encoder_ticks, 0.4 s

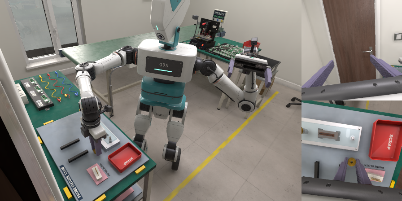R joints 88 27 -84 63 -94 94 -110, 587 -207 41, -1 0 -100, 57 82 -1, 27. L joints 19 55 60 144 -96 90 22, 371 363 405, 98 -19 -7, -19 -98 2, 128. Torso joints 267. Base. Camera 1069 112 716, -80 -15 -58, -23 97 7
3049,2357,1088,2766,984,3115,800,27,2260,2668,2728,3684,953,3069,2295,128,267,0,0,2048

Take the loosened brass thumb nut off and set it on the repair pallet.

3034,2359,1084,2772,976,3097,800,42,2260,2668,2729,3684,953,3069,2294,128,267,0,0,2048
